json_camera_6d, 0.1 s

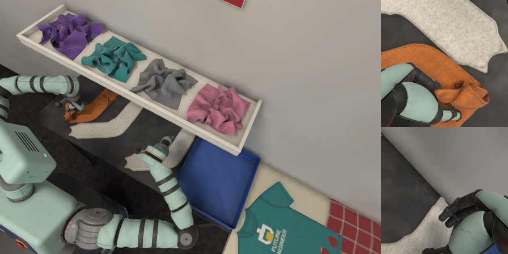R -112 91 926, -8 38 92, 47 -80 37, 43, tips 13 12 104, 18 67 105, 3 68 105. L -593 -78 1010, -79 32 52, -61 -31 -73, 1, tips 13 -29 106, 18 -42 106, 5 -42 106. Base. Camera 1776, 12 -45 -89
{"right": {"position": [-0.112, 0.091, 0.926], "rotation": [-0.881, -0.459, 0.113, 0.466, -0.802, 0.373], "gripper": 0.043, "thumb": [0.013, 0.012, 0.104], "index": [0.018, 0.067, 0.105], "middle": [0.003, 0.068, 0.105]}, "left": {"position": [-0.593, -0.078, 1.010], "rotation": [0.071, 0.893, -0.444, -0.608, -0.314, -0.729], "gripper": 0.001, "thumb": [0.013, -0.029, 0.106], "index": [0.018, -0.042, 0.106], "middle": [0.005, -0.042, 0.106]}, "base": [0.000, 0.000, 0.000]}

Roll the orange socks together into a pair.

{"right": {"position": [-0.112, 0.091, 0.926], "rotation": [-0.881, -0.459, 0.112, 0.466, -0.802, 0.373], "gripper": 0.043, "thumb": [0.013, 0.012, 0.104], "index": [0.018, 0.068, 0.105], "middle": [0.004, 0.068, 0.105]}, "left": {"position": [-0.586, -0.077, 1.015], "rotation": [0.062, 0.895, -0.442, -0.563, -0.334, -0.756], "gripper": 0.000, "thumb": [0.017, -0.068, 0.087], "index": [0.014, -0.020, 0.094], "middle": [0.004, -0.030, 0.099]}, "base": [0.000, 0.000, 0.000]}
